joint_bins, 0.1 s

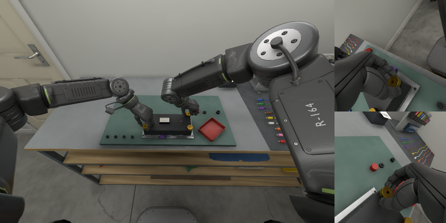R joints 111 5 -135 90 93 -81 148, 531 -101 93, 1 0 -100, 31 -95 0, 22, tips 13 22 105, 20 57 105, 5 57 106, -9 34 55, -18 33 50. L joints 90 42 -106 97 125 -58 -72, 458 98 92, 0 0 -100, 37 93 0, 22, tips 13 -21 105, 20 -55 106, 6 -55 106, -8 -34 55, -18 -33 50. Torso joints 745. Base. Head 0 49. Camera 133 0 562, 66 0 -75, 0 -100 0

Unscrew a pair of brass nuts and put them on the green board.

132 133 126 142 111 140 115 24 128 128 128 128 129 128 128 126 128 128 128 128 128 128 128 133 135 121 142 114 150 163 21 128 128 128 128 130 127 128 127 127 128 128 128 128 128 128 128 128 128 128 128 128
